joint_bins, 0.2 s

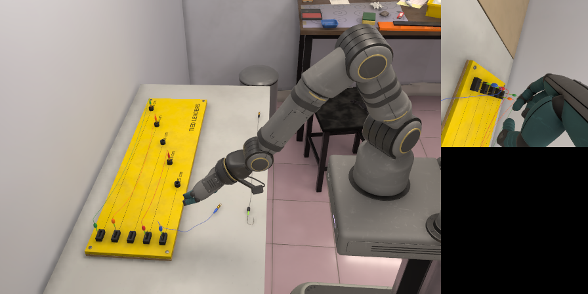R joints -38 23 -24 127 9 -22 -53, 527 84 152, 51 -46 -72, 67 74 0, 7, tips 15 25 90, 15 54 91, 5 36 62. Torso joints 590. Base. Camera 351 853 935, 10 -77 -63, -99 -10 -4

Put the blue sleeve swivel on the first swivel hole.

129 129 129 127 127 128 129 24 128 128 128 128 128 128 128 128 128 128 108 128 128
